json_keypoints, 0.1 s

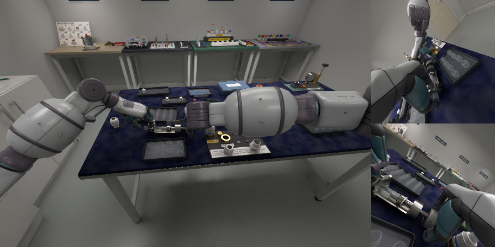R 785 -38 35, 22 -1 -98, 98 -2 22, 41, tips 23 10 154, 23 88 154, 9 55 80. L 770 181 59, 27 -12 -95, -1 99 -13, 18, tips 21 -32 153, 23 -85 154, 9 -55 93. Base. Head -1 40. Camera 252 -3 505, 76 -2 -64, -2 -100 0
{"right": {"points": [758.1, -36.9, 151.6, 754.8, -37.7, 27.8, 814.3, -38.8, 41.3], "thumb": [22.7, 10.2, 153.5], "index": [22.6, 88.0, 154.2], "middle": [8.9, 55.4, 79.5]}, "left": {"points": [737.7, 195.2, 174.0, 770.2, 199.3, 57.0, 770.6, 161.8, 61.9], "thumb": [21.3, -31.8, 153.4], "index": [22.5, -85.3, 154.1], "middle": [8.9, -54.6, 92.9]}, "base": [0.0, 0.0, 0.000], "head": [-0.023, 0.703]}

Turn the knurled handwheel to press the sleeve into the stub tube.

{"right": {"points": [744.2, -35.4, 144.1, 758.0, -35.5, 21.6, 811.6, -36.7, 40.9], "thumb": [21.7, 17.2, 153.5], "index": [21.6, 94.0, 154.2], "middle": [8.9, 53.4, 88.5]}, "left": {"points": [740.4, 192.7, 154.6, 771.0, 200.2, 37.5, 771.3, 165.2, 40.6], "thumb": [21.1, -31.3, 153.4], "index": [24.8, -79.6, 154.8], "middle": [8.8, -54.6, 93.0]}, "base": [-0.1, -0.1, 0.000], "head": [-0.026, 0.704]}
